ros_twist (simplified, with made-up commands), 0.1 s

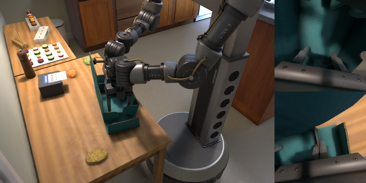R 471 -106 24, 30 -2 -95, -7 -100 0, 2. L 455 44 18, 10 10 -99, -99 8 -9, 75. Base. Camera 626 727 707, -27 -71 -65, -93 37 -2

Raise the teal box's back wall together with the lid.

right_twist: {linear: {x: 0.000, y: 0.000, z: 0.000}, angular: {x: 0.00, y: 0.00, z: 0.00}}
right_gripper: {position: 0.004}
left_twist: {linear: {x: -0.006, y: 0.007, z: 0.065}, angular: {x: 0.00, y: -0.72, z: 0.01}}
left_gripper: {position: 0.075}
cmd_vel: {linear: {x: 0.000, y: 0.000}, angular: {z: 0.00}}
